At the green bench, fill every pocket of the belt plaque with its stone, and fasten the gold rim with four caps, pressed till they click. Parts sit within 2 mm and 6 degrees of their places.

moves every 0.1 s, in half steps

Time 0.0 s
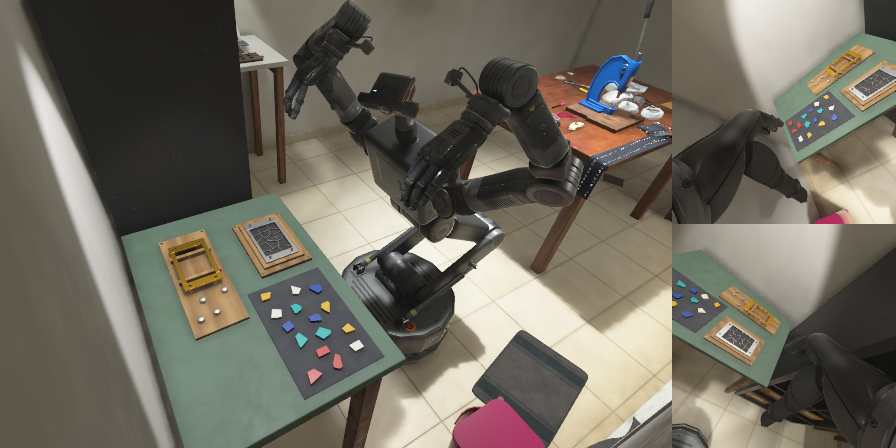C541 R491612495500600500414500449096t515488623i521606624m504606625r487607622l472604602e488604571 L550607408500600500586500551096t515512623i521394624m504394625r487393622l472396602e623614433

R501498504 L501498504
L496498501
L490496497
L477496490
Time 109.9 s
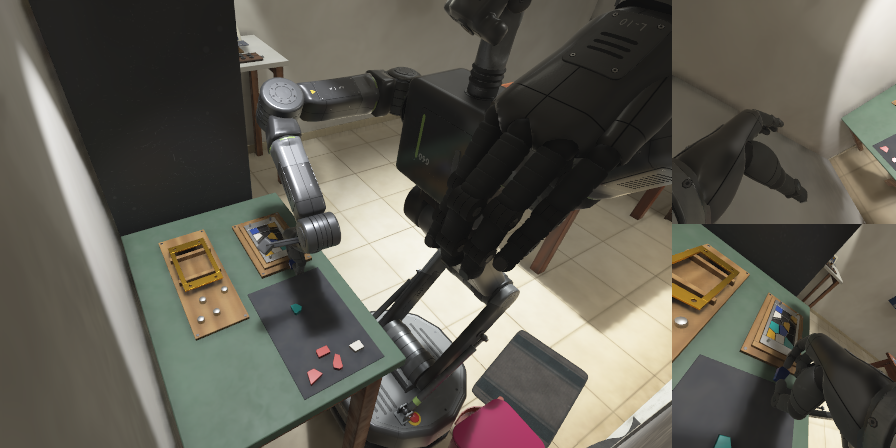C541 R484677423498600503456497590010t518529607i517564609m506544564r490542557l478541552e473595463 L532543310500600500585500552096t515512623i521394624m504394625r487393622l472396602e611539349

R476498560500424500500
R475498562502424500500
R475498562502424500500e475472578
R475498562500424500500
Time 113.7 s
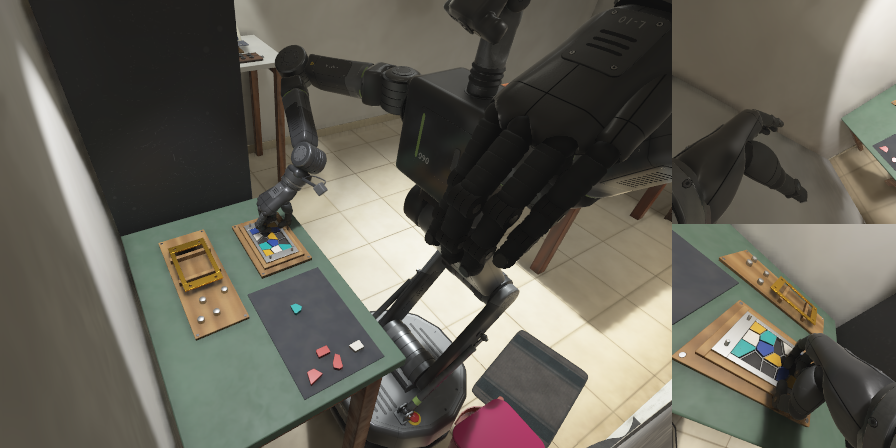C541 R468684459497600499414497449010t517529607i517564609m506544564r490542557l478541552e476604544 L533543311500600500585500552096t515512623i521394624m504394625r487393622l472396602e611539349

Rt500502499i501495498
Rt500501499i500498499
Rt500499500i500501500
Rt500498500i500502500
Rt500497500i500502500
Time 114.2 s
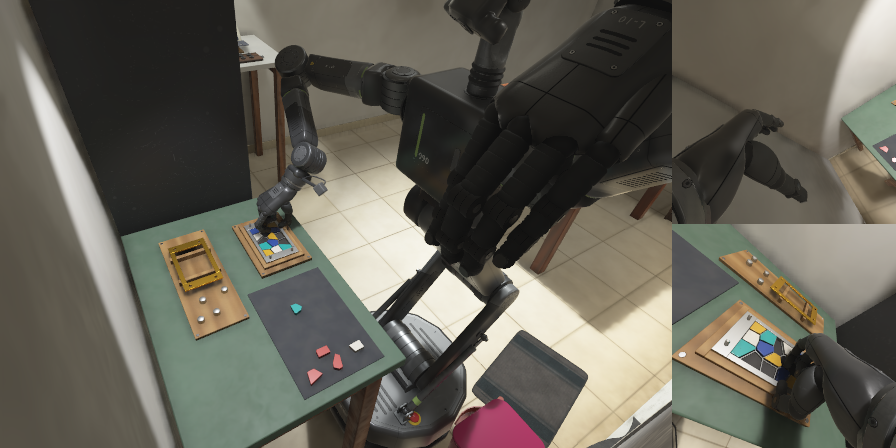C541 R468684459497600499414497449012t517528606i517565609m506544564r490542557l478541552e476604544 L533543311500600500585500552096t515512623i521394624m504394625r487393622l472396602e611539349

R500500500
hold
R500494500i500501500
R500486498
R502476490500506500500m500500502r500499502l500500501
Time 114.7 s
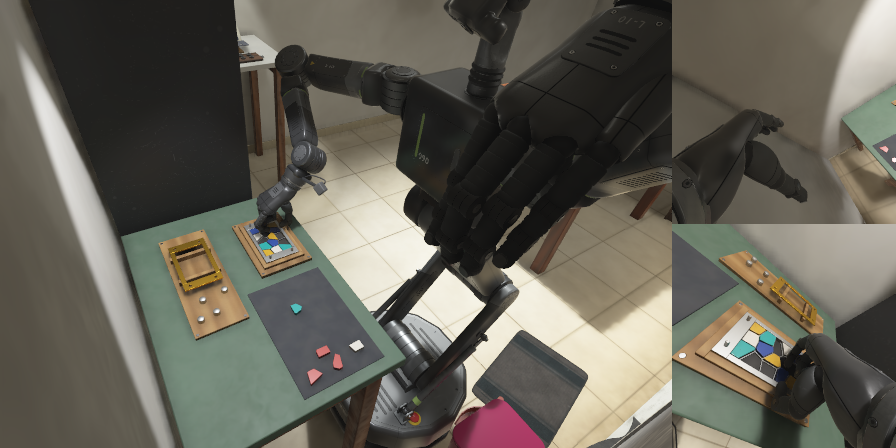C541 R468683459497600499414497449014t517526606i517567609m506544564r490542557l478541552e476603544 L533543311500600500585500552096t515512623i521394624m504394625r487393622l472396602e611539349

R508470475500516500500t500499500i500502499m500499505r500499504l501498503
R517474446500536500500m500500506l501498505
R525480420500552500500m500500506
R532490399500564500500m500500505r500500502l500500503
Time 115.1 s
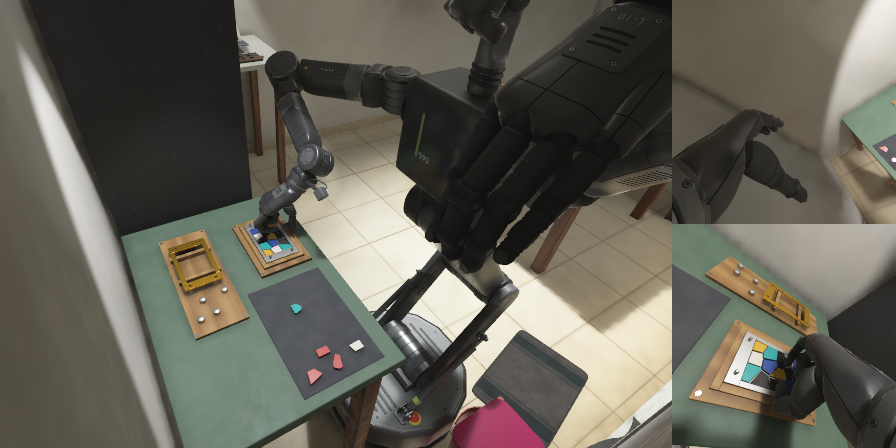C541 R471678450497600499405497470016t517525606i517568608m506544570r490541561l479539557e469605528 L533543311500600500585500552096t515512623i521394624m504394625r487393622l472396602e611539349

R534496391500570500500r500500502l500500503e468534297
R537500387500572500500l500500502e491516292
R538498390502572500500m500500501r500500502e514494300
R538496390502574500500r500500502e534496319
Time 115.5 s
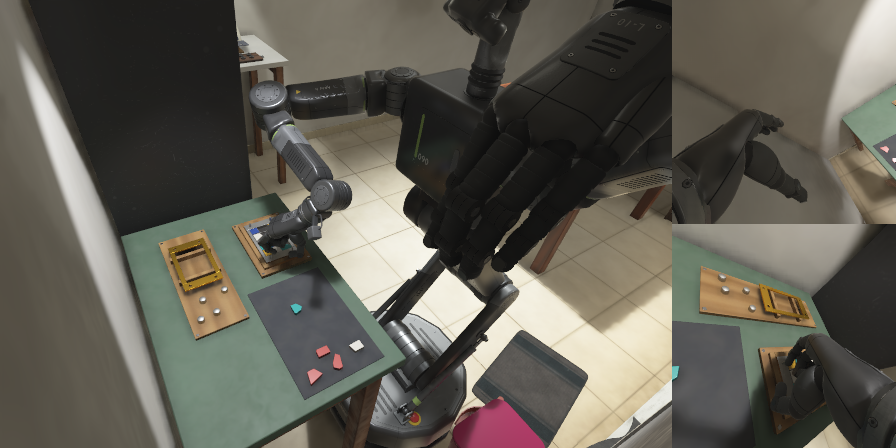C541 R478678427497600501402497520016t517525606i517569608m506544574r490541564l478539559e466609486 L532544310500600500585500552096t515512623i521394624m504394625r487393622l472396602e611539349

R538496392500574500500e551516344
R537504394500572500500e565536365
R534510401500566500500r500499501e573542382
R527518420500554500500
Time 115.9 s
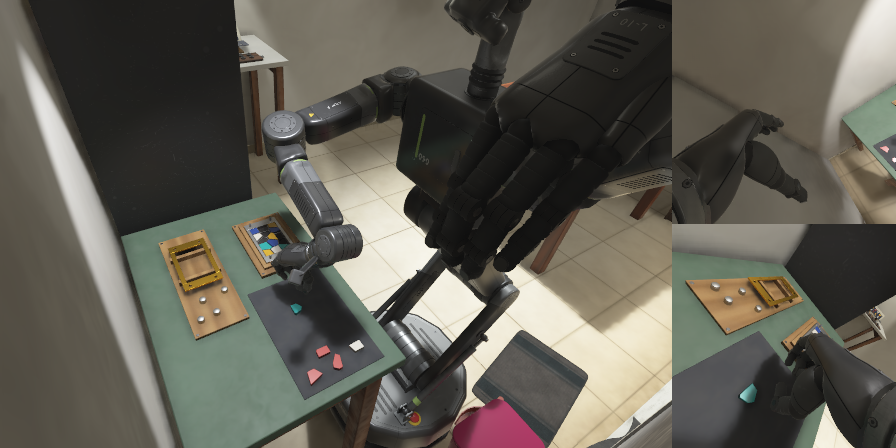C541 R485679405498600503424496565016t517525606i517569608m506544574r490541565l478539559e478614457 L533544310500600500585500552096t515512623i521394624m504394625r487393622l472396602e611539349

R520522441498542501500
R512520468498524501500
R505516489498510501500
hold
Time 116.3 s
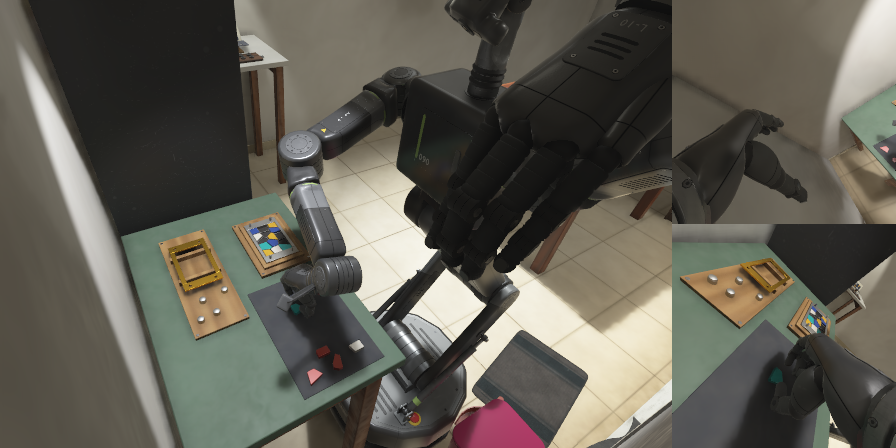C541 R488684396498600503439496579016t517525606i517569608m506544574r490540566l478539559e487619448 L533544310500600500585500552096t515512623i521394624m504394625r487393622l472396602e611539349

hold
hold
hold
R500498502
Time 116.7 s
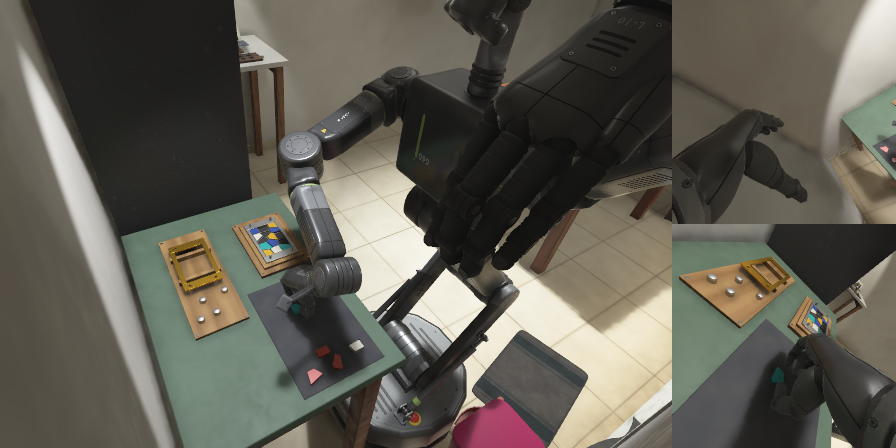C541 R488684396498600503439496579016t517525606i517569608m506544574r490540566l478539559e487619448 L532543310500600500585500552096t515512623i521394624m504394625r487393622l472396602e611539349

R500498502
R500502502
R499508504500498500500
R501514504
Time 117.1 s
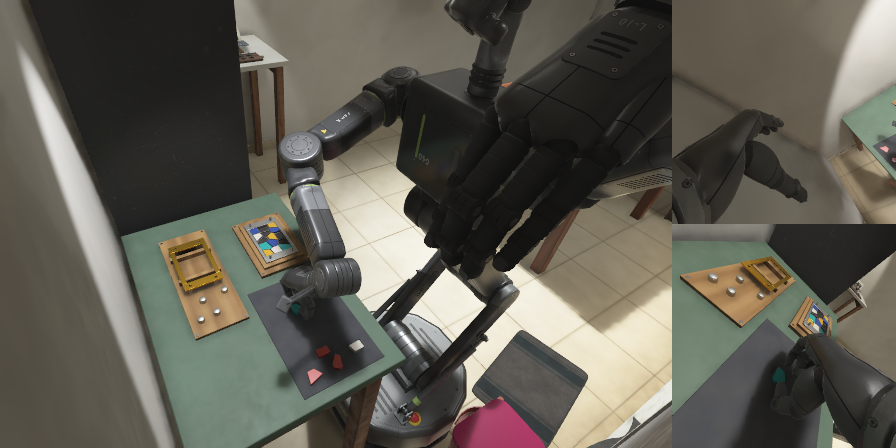C541 R488685396498600503439496579016t517525606i517569608m506544574r490540566l478539559e487619448 L532544310500600500585500552096t515512623i521394624m504394625r487393622l472396602e611539349

R501512502
R501508502
R500504502
hold
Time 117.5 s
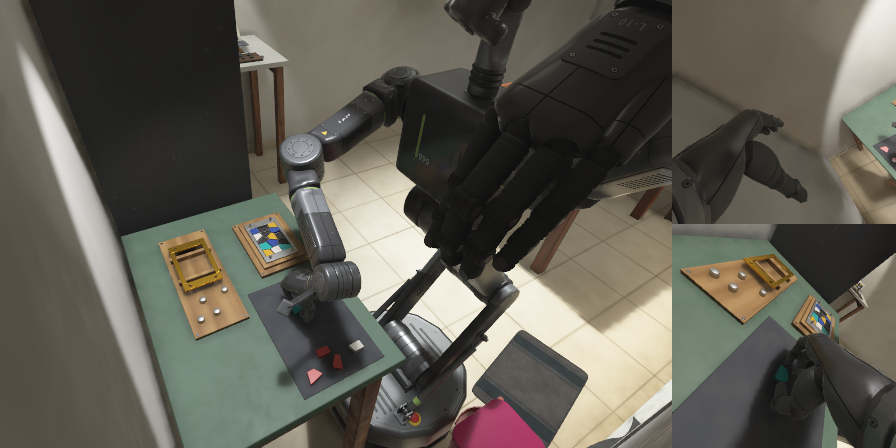C541 R488687396498600503439496579016t517525606i517569608m506544574r490540566l478539559e488620448 L532544310500600500585500552096t515512623i521394624m504394625r487393622l472396602e611539349

R501500502
hold
Rt501505500i500495500
hold
Ri500495500
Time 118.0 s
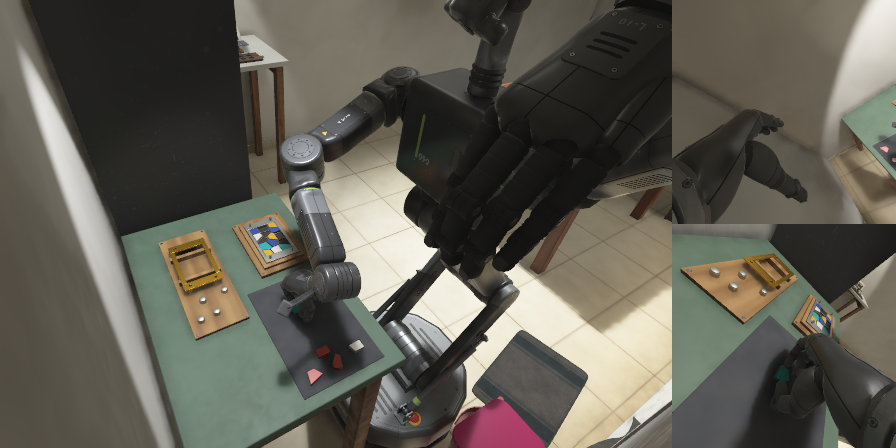C541 R488687396498600503439496579011t517528607i517565608m506544574r490540566l478539559e488620447 L532544310500600500585500552096t515512623i521394624m504394625r487393622l472396602e611539349

Ri501495500
Rt500499500i500499500
Rt500499499i501498499m500500499
Rt500501498i501497498m500500497r500500497l501501498
hold
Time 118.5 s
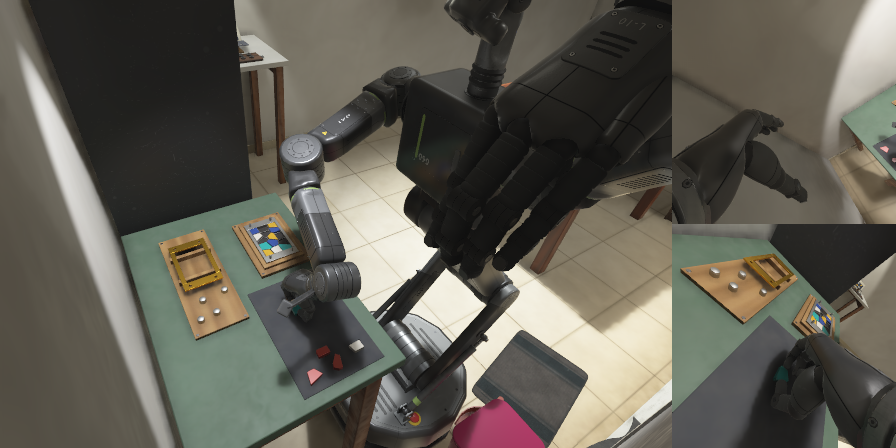C541 R488687396498600503439496579010t518528606i518563607m506544573r490540565l479539559e488620447 L532543310500600500585500552096t515512623i521394624m504394625r487393622l472396602e611539349

Rt500504499i500496499m500500497l501501497
Rm500500497r500500497
Rt500503499m500500497l500500498
Ri501495498m500500497r500500497l500500498
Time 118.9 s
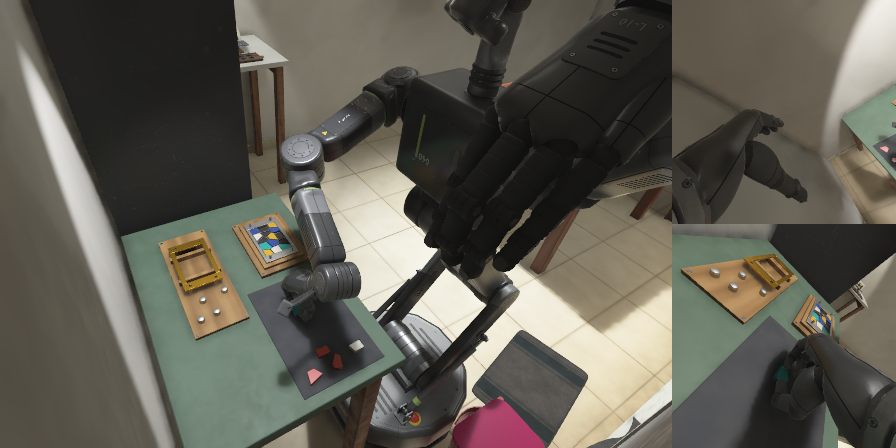C541 R488687396498600503439496579009t518529607i518563608m506544569r490540562l479540556e488620447 L532544310500600500585500552096t515512623i521394624m504394625r487393622l472396602e611539349

Rm500500497r500500497l500500498
R499498504
R499488504m500500497r500501498l500501498
R499476504500502500500
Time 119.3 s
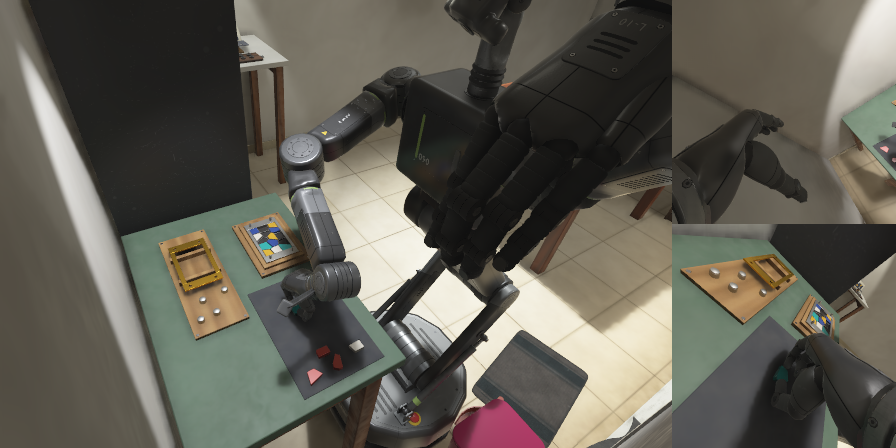C541 R488687396498600503439496579009t518529607i518563608m506544566r490540559l478540553e487620448 L532544310500600500585500552096t515512623i521394624m504394625r487393622l472396602e611539349

R497464512500508500500e488476505
R490456526500518500500m500501499r500501499e479462511
R477458552500538500500e464454531
R468468577500556500500e456462545
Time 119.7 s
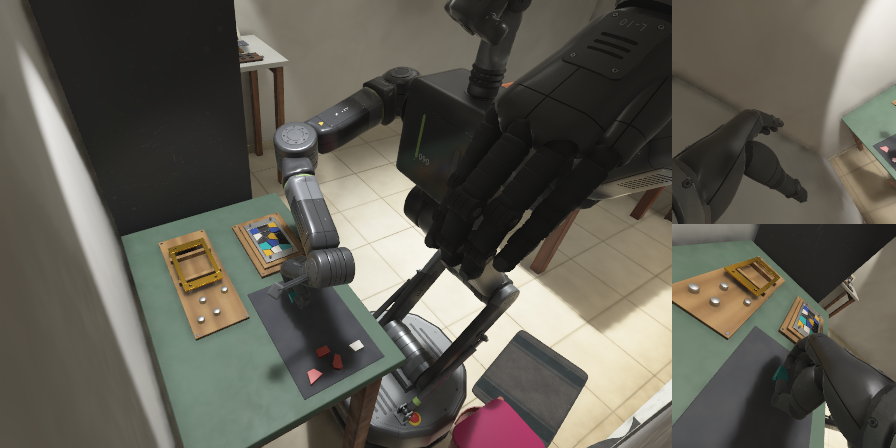C541 R486679401498600503450496586009t518529607i518563608m506545564r490541558l478541552e483613451 L533544310500600500585500552096t515512623i521394624m504394625r487393622l472396602e611539349

R459482595500570500500e450462562
R458492601500574500500e451458571
R456498607500578498500e452452575
R457498605500580498500e458448585
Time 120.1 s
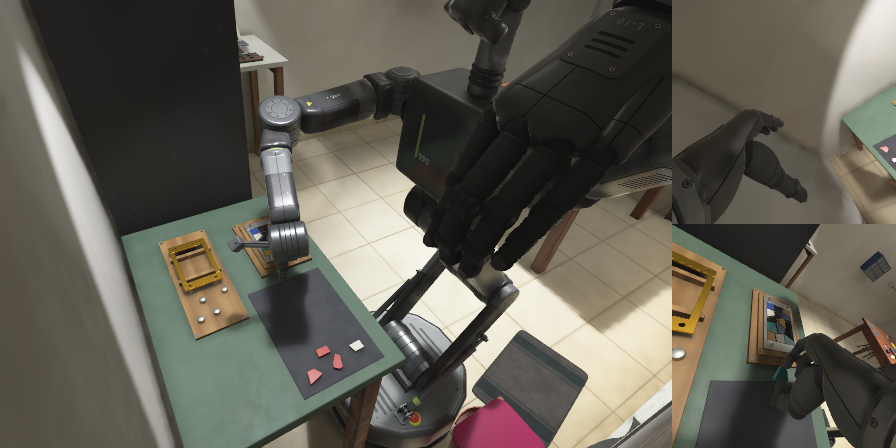C541 R477677421500600503498497600009t518529607i518563608m506545564r490542558l478541552e472605465 L532544310500600500585500552096t515512623i521394624m504394625r487393622l472396602e611539349

R457498605500580500500e463452588
R457498605500578500500e468466601
R457504605500578498500
R458506599500574498500
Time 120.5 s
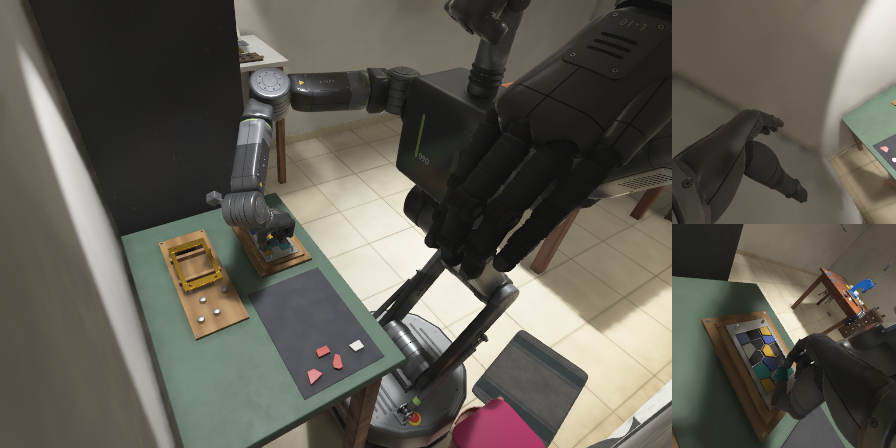C541 R468677442501600503552497585009t518529607i518563608m506545564r490542558l478541552e465598486 L533543310500600500585500552096t515512623i521394624m504394625r487393622l472396602e611539349

R466516582500560498500
R477518562500544500500
R488516534500524500500
R496512516502510500500
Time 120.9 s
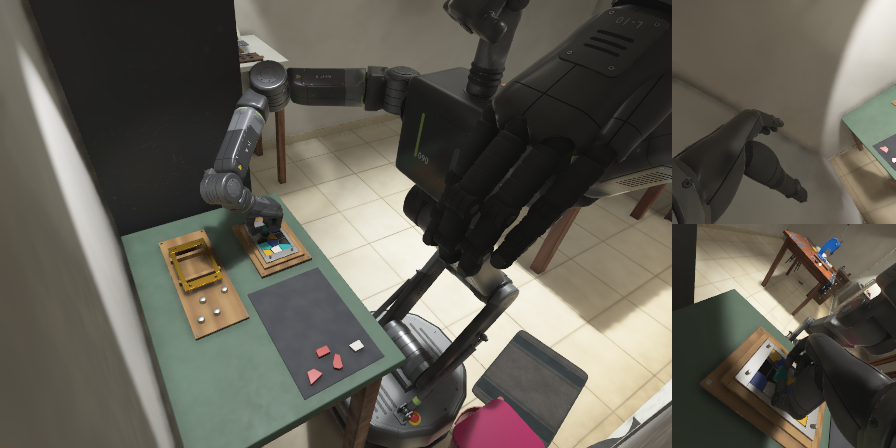C541 R463681455503600502577496563009t518529607i518563608m506545564r490542558l478541552e464600500 L532543311500600500585500552096t515512623i521394624m504394625r487393622l472396602e611539349

R499506504
hold
hold
hold
hold
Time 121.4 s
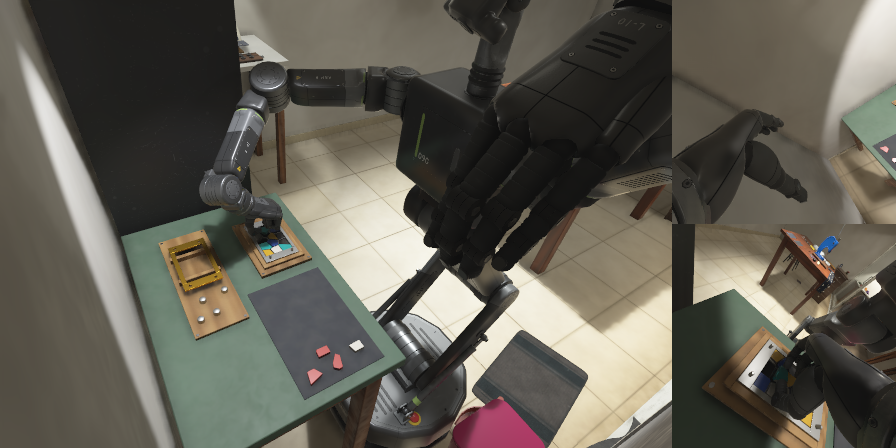C541 R463682455503600503578496562009t518529607i518563608m506545564r490542558l478541552e464601500 L532543310500600500585500552096t515512623i521394624m504394625r487393622l472396602e611539349

hold
hold
R501498502
hold
Rt499502498r500501500
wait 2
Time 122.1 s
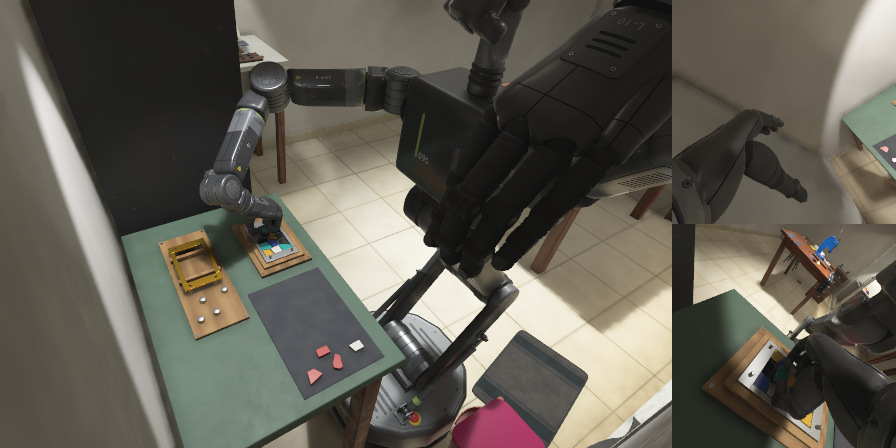C541 R463682456503600503578496562009t518529607i518563608m506545564r490542558l478541552e464601500 L532543310500600500585500552096t515512623i521394624m504394625r487393622l472396602e611539349

hold
R502500500
R504504501
R503506503
R501508502
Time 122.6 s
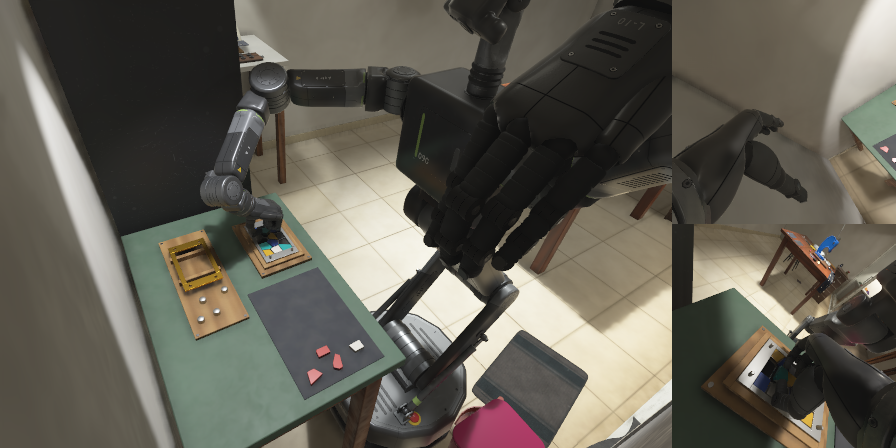C541 R463683455503600503578496562009t518529606i518563608m506545564r490542558l478541552e464601500 L532543310500600500585500552096t515512623i521394624m504394625r487393622l472396602e611539349

R500508502
R501506502
R501502502
R501500502
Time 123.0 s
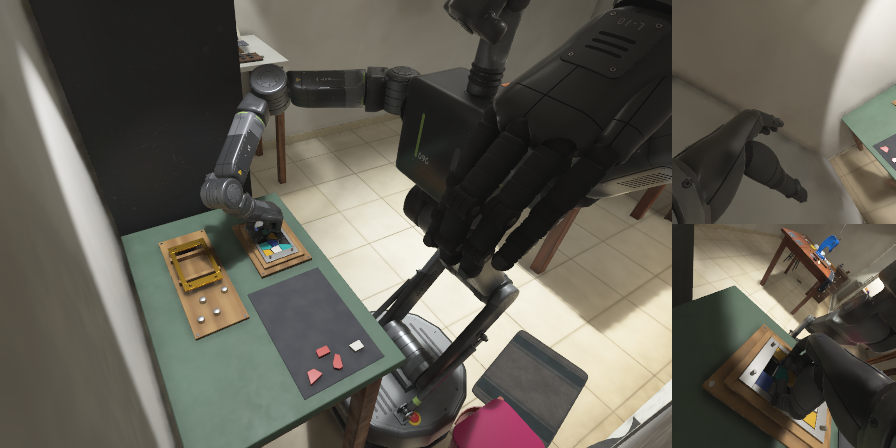C541 R463684456503600503578496562009t518529606i518563608m506545564r490542558l478541552e464602500 L532543310500600500585500552096t515512623i521394624m504394625r487393622l472396602e611539349

hold
hold
Rt499501499i500497499
Rt500500501i500499500
Rt500499500i500501500
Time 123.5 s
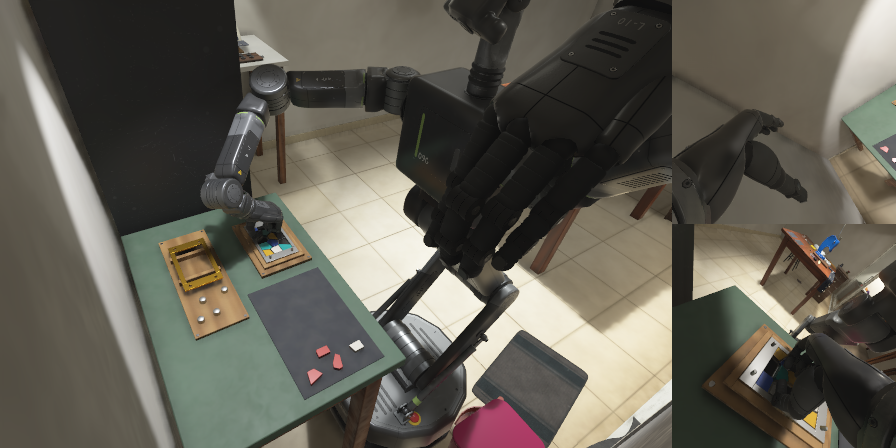C541 R463684456503600503578496562009t517529606i518563608m506545564r490542558l478541552e464602500 L532543310500600500585500552096t515512623i521394624m504394625r487393622l472396602e611539349

Rt500498500i500502500
Rt500497500i500503500
Rt500499500m500499503r500500502l500500502
R501496502m500499506r500498503l501498503
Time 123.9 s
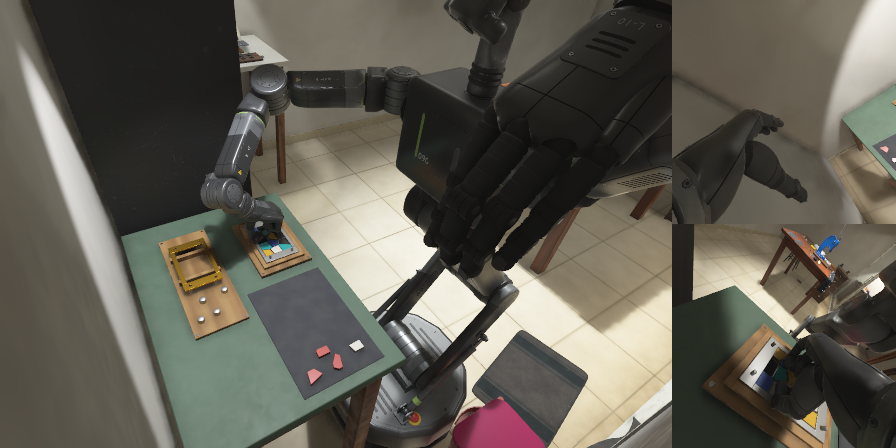C541 R463684456503600503578496562013t518527607i518566608m506545564r490542558l478541553e464602500 L532543310500600500585500552096t515512623i521394624m504394625r487393622l472396602e611539349

R501488502r500498503
R503480497498496500500m500500505r500499504l501498503
R507472489498488500500m500500504r500500504l500500503
R515474473500472500500t499497500i499504499r500500504
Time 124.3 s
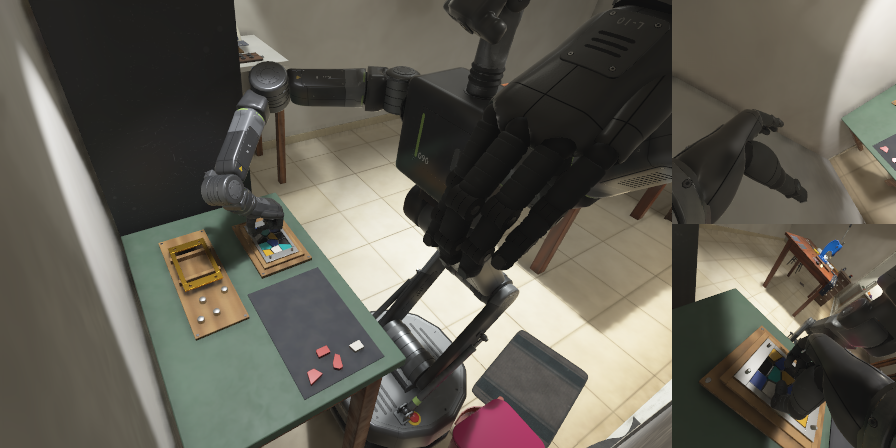C541 R464680454503600502574496567012t518527607i518566608m506544572r490541563l479539557e464601500 L532543310500600500585500552096t515512623i521394624m504394625r487393622l472396602e611539349

R524478452500452500500m500500503l500500503
R532484436500438500500r500500502
R536490426500428500500i500501500e514490405
R538496425500424500500e521488404
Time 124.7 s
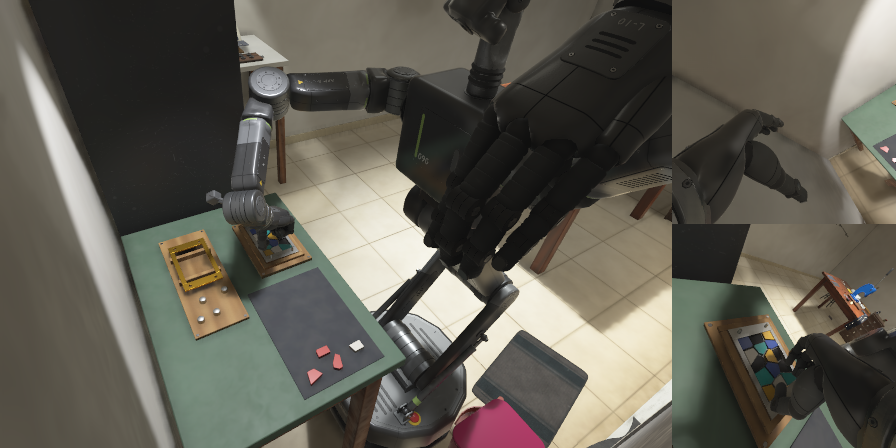C541 R470678440502600503537496593017t517525607i517570607m506544574r490541566l479539560e466598485 L532544310500600500585500552096t515512623i521394624m504394625r487393622l472396602e611539349

R538498425500422500500
R538498425500422502500
R538500425498422501500
R538498425498424500500
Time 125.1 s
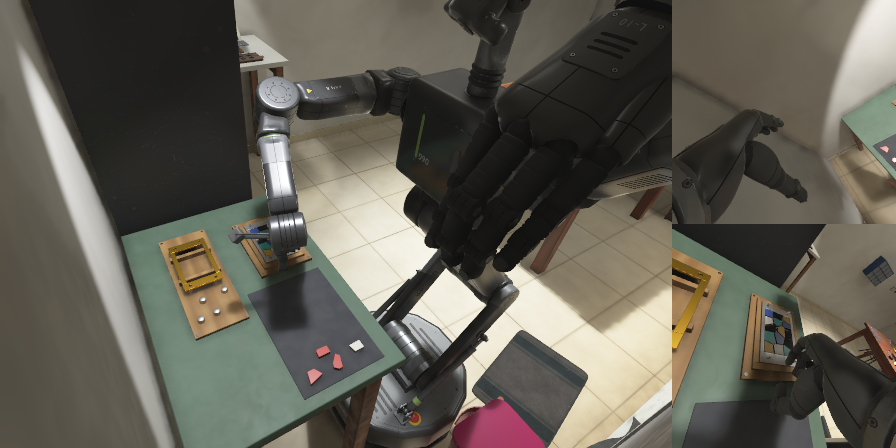C541 R478678424500600503482497598017t517525607i517570608m506544574r490541566l479539560e472597466 L533544310500600500585500552096t515512623i521394624m504394625r487393622l472396602e611539349

R538498425500424500500
R538498425500422500500
R536498424498422500500e535496447
R536498424498424500500e525520465
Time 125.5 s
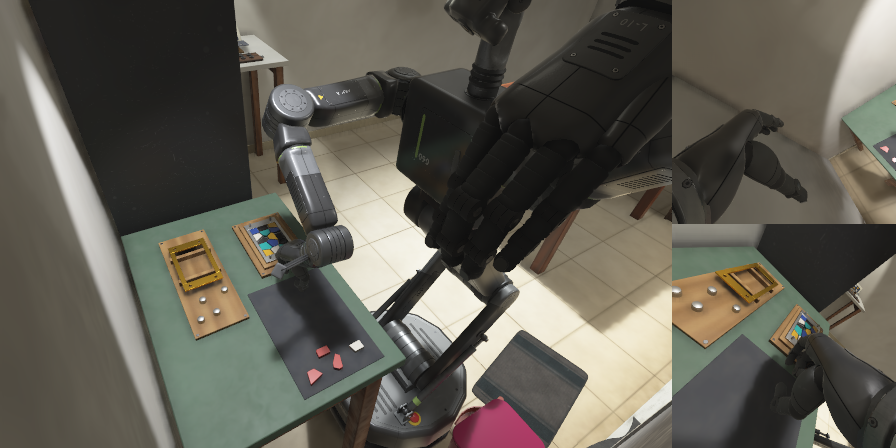C541 R485678408498600503433497574017t517525607i517570608m506544574r490541566l479539560e479595454 L533543310500600500585500552096t515512623i521394624m504394625r487393622l472396602e611539349

R538500425498422500500e518538475
R538500425498422500500e514548483
R536498426498424501500e513546487
R538498425498424501500e513546489
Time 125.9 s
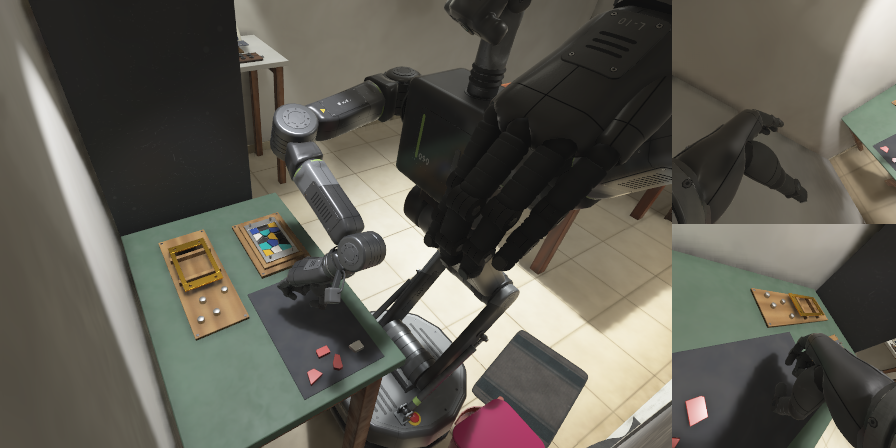C541 R493678391497600502404497528017t517525607i517570608m506544574r490541566l479539560e483604449 L532543310500600500585500552096t515512623i521394624m504394625r487393622l472396602e611539349

R538498425498424500500e512544493
R536502424498422500500e508548500
R536508426498424500500e510552502
R531516437498434500500e509554504
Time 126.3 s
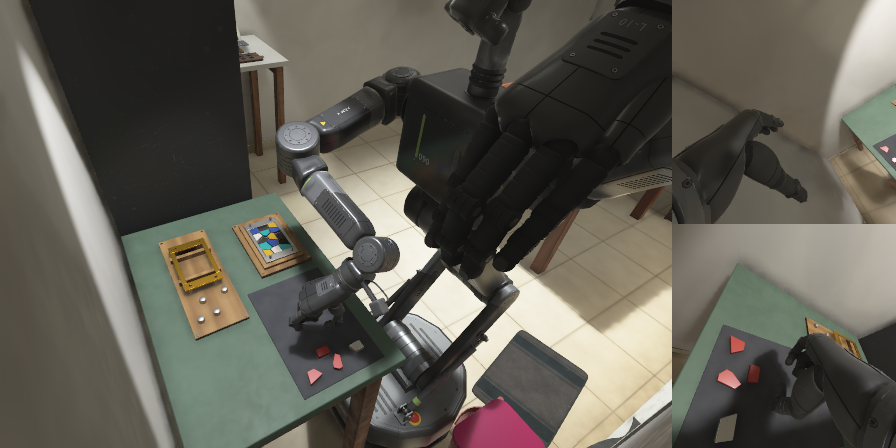C541 R500679377497600500402497480017t517525607i517570608m506544574r490541566l479539560e485613448 L533544310500600500585500552096t515512623i521394624m504394625r487393622l472396602e611539349

R524520450498446500500e509548504
R514522468498464500500e506540508
R505520487498484500500e507530506
R500512498498496500500e505520505
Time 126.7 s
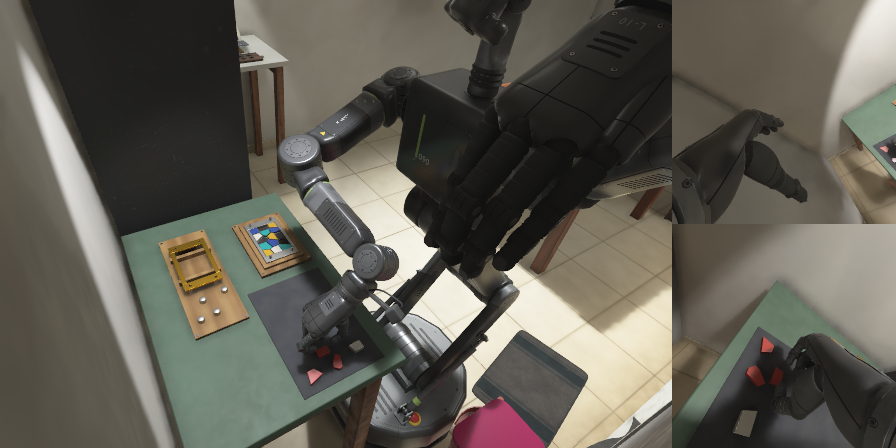C541 R503683369497600499411497454017t517525607i517570608m506544574r490541566l479539560e487621449 L532543310500600500585500552096t515512623i521394624m504394625r487393622l472396602e611539349

hold
hold
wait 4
R499498504
hold
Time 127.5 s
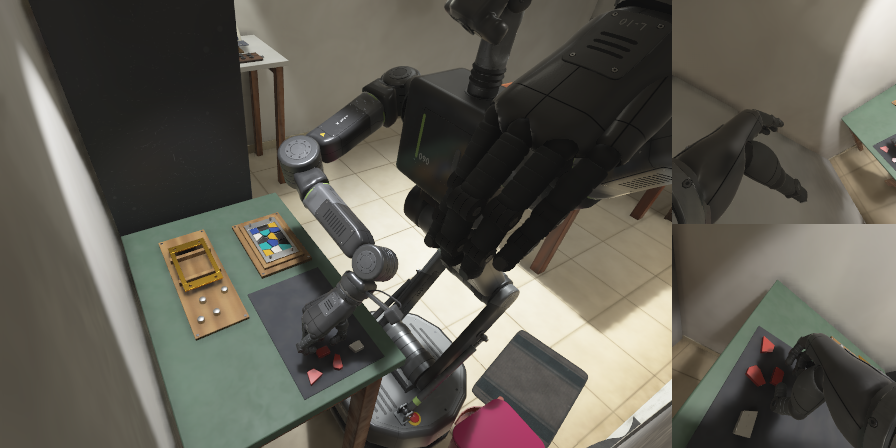C541 R503684369497600499411497454017t517525607i517570608m506544574r490541566l479539560e487623450 L532544310500600500585500552096t515512623i521394624m504394625r487393622l472396602e611539349

hold
R501498502
hold
R501500502
R500506502e504512501
R500512502e505522503
R499512504e507524504
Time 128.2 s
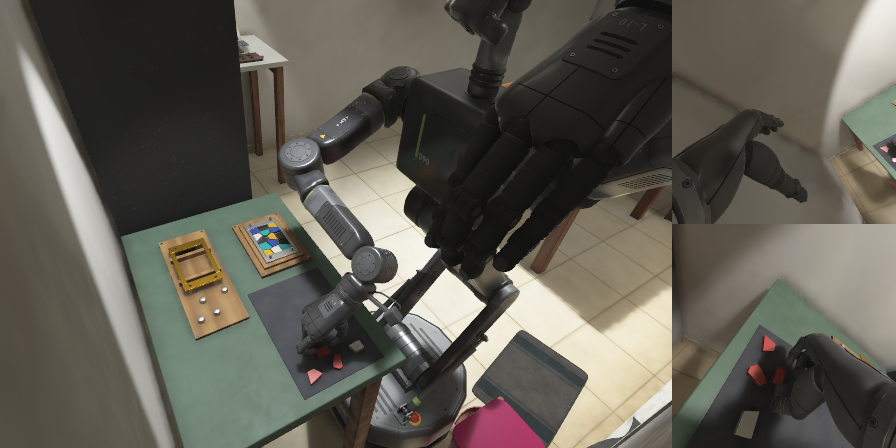C541 R503685369497600499411497454017t517525607i517570608m506544574r490541566l479539560e487625450 L533544310500600500585500552096t515512623i521394624m504394625r487393622l472396602e611539349

R501510504e507522504
R501506502
R501504502
hold
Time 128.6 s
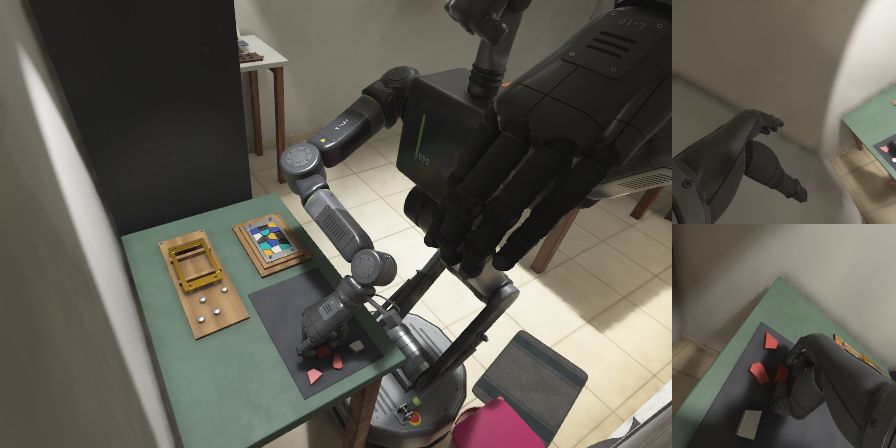C541 R503687370497600499411497454017t517525607i517570608m506544574r490541566l479539560e488628451 L532543310500600500585500552096t515512623i521394624m504394625r487393622l472396602e611539349

hold
Rt501505500i501495500
hold
hold
Ri500495500
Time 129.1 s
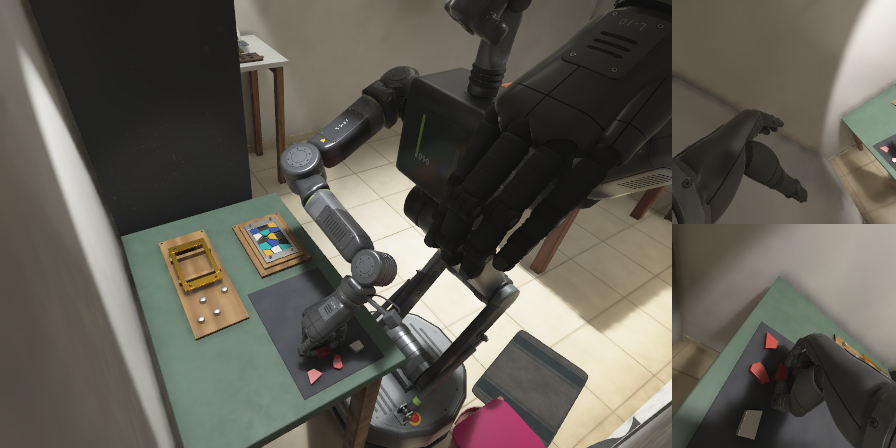C541 R503687370497600499411497454011t518528607i518566608m506544574r490541566l479539560e488628451 L532543310500600500585500552096t515512623i521394624m504394625r487393622l472396602e611539349

Rt500498499i500499499
Rt500500498i500497498m500500498r500500498l500501498
Rt500502498m500500497r500500497l501500497
Rt500503499i500496499m500500497
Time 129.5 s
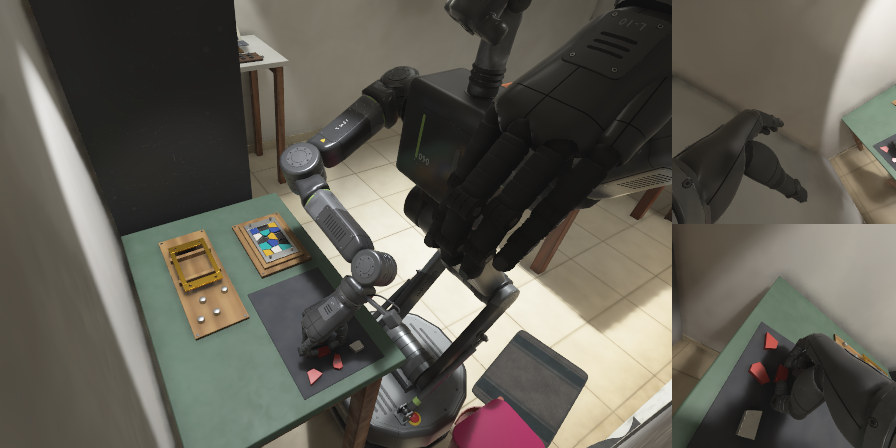C541 R503687369497600499411497454012t518527606i518565607m506544573r490541564l479539558e488628451 L532544310500600500585500552096t515512623i521394624m504394625r487393622l472396602e611539349

Rm500500497r500500497l501501497
Rm500500497r500500497l500500497
Rm500500497
R500496502m500500497r500500497l500500498
